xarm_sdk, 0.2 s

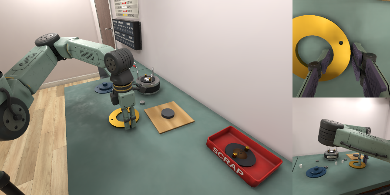R 556 -97 20, 0 0 -100, -30 -96 0, 41. Base. Camera 319 -465 403, 58 61 -54, 71 -70 -4
arm.set_servo_cartesian([556.4, -97.3, 20.0, 179.9, 0.1, -17.2])
arm.set_gripper_position(290)
base.move(0.0, 0.0, 0.0)

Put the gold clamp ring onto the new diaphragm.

arm.set_servo_cartesian([556.4, -97.3, 19.8, 179.9, 0.1, -17.2])
arm.set_gripper_position(141)
